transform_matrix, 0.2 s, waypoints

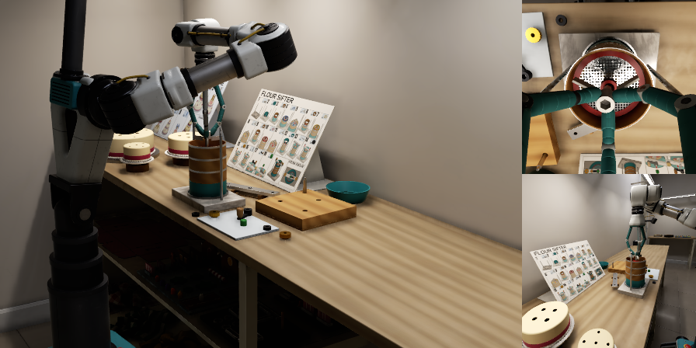R 424 -26 212, 0 0 -100, 60 80 0, 14, tips 0 -16 198, 9 5 198, -12 6 198. Base. Camera -807 -1788 674, 61 75 -26, 78 -63 0
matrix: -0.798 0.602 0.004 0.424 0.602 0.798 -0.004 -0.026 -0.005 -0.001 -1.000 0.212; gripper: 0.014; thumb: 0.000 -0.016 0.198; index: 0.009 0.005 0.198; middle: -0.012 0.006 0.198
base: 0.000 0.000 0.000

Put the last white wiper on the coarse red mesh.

matrix: -0.776 0.630 0.018 0.427 0.629 0.776 -0.039 -0.022 -0.039 -0.019 -0.999 0.202; gripper: 0.000; thumb: 0.000 0.001 0.193; index: -0.002 -0.006 0.193; middle: 0.004 -0.009 0.190
base: 0.000 -0.001 0.000
